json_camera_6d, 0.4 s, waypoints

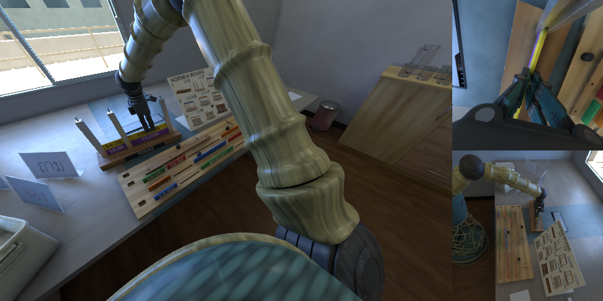R -388 -116 761, 0 72 69, 61 55 -58, 5. Camera 545, 0 -72 -69
{"arm": {"position": [-0.388, -0.116, 0.761], "rotation": [0.794, -0.422, 0.438, 0.608, 0.547, -0.576], "gripper": 0.005}}

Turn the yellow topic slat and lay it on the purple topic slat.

{"arm": {"position": [-0.388, -0.116, 0.761], "rotation": [0.794, -0.421, 0.438, 0.608, 0.546, -0.576], "gripper": 0.024}}
